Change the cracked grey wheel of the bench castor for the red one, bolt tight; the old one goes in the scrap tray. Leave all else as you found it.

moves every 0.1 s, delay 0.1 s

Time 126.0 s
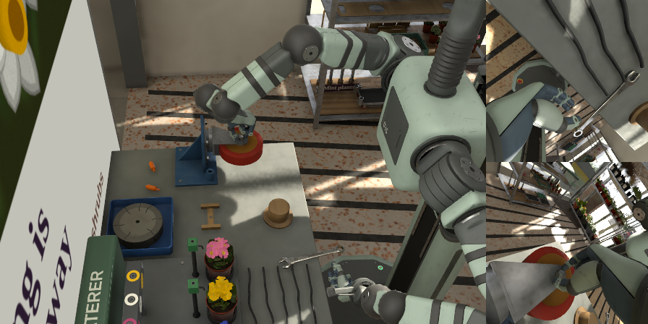C546 R505741509500600500590500543010t514523605i513554605m506537554r492535548e538662502 L561770422473514595496401513020t513476605i520444605m505444605r492466556e622701348

Rm500500504r500499505
Rt499500500r500499504
Ri500501500m500500502
R501500501500498500500
R501500501500488500500m499500502
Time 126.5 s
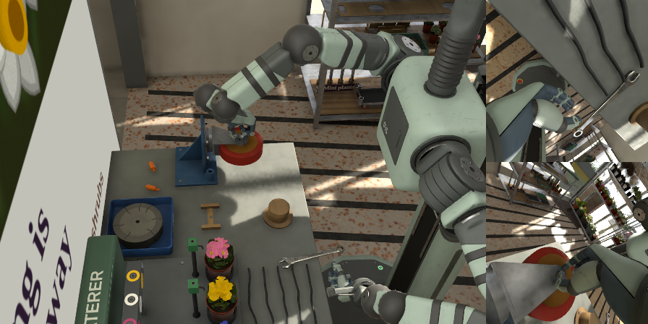C546 R505741509500600500590500543010t513523605i513555605m506537559r492534554e538662502 L561770422473514595496401513020t513476605i520444605m505444605r492466556e622701348

R501500501500476500500
R502500500500462500500m500500502
R501500501500452500500r500500501
R501500501500447500500
R501500501500447500500m500500501e515471505
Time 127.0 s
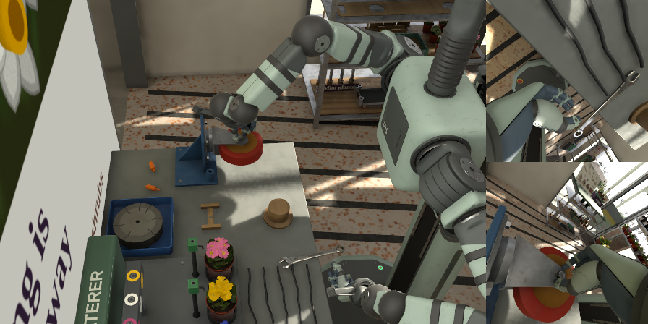C546 R505741509500600500548500588010t513523605i513556605m506537561r492534555e542654500 L561770422473514595496401513020t513476605i520444605m505444605r492466556e622701348

R501500501501447501500e512474513
R500500502501447501500
R500500502500446500500
R500500501500446500500
R501500501500447500500
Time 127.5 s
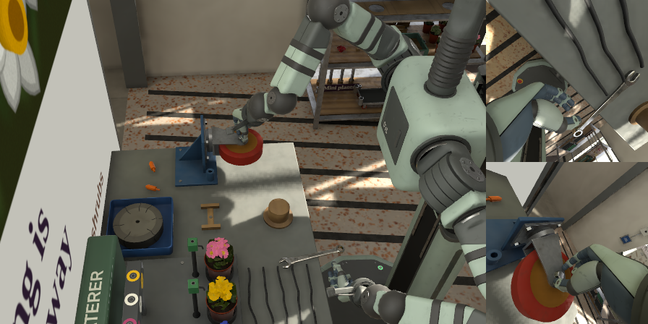C546 R504741509500600500461500592010t513523605i513556605m506537562r492534555e550640505 L561770422473514595496401513020t513476605i520444605m505444605r492466556e622701348

R500500502500447500500
R500501502500448500500
R500501501500449501500e504491548
R501501501500450500500e506493540
R500501501501450500500t500499500i500499500e505496530
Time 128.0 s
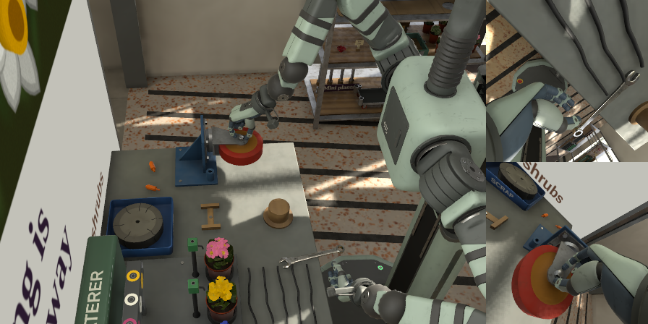C546 R505741509500600500401500511010t513524604i513556605m506537562r492534555e555631523 L561770422473514595496401513020t513476605i520444605m505444605r492466556e622701348

R500501501501450500500e500503535
R500501501500451500500
R500502501500449500500
R501502501500447500500
R502502500500446499500
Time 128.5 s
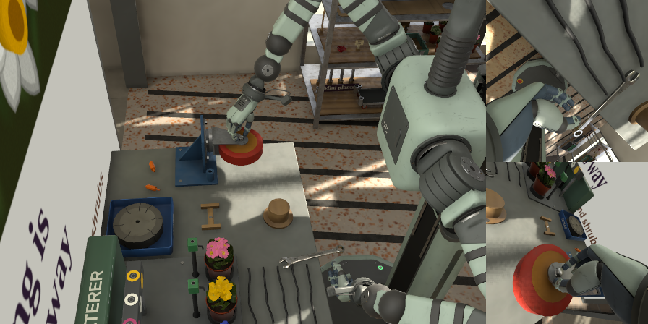C546 R504741509499600500430500428011t513523605i512556605m506537562r492534555e555633542 L561770422473514595496401513020t513476605i520444605m505444605r492466556e622700348

R502501499501445499500
R501501499501445500500
R501502500501446500500
R501501500501446499500
R501501500501446499500
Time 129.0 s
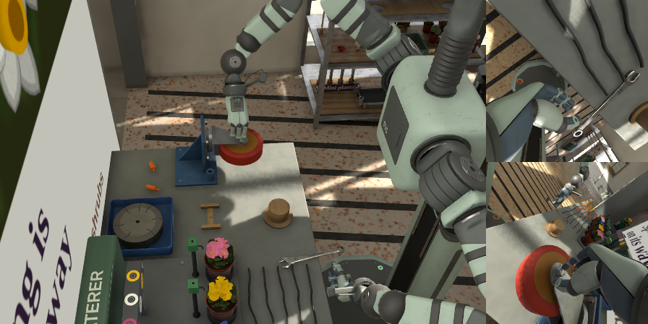C546 R504741509499600500513500401011t513523605i513556605m506537562r492534555e546644544 L561770422473514595496401513020t513476605i520444605m505444605r492466556e622700348

R501501500501446500500
R502501500501447500500
R502501499501447499500
R501501499501446499500
R501500499501446500500
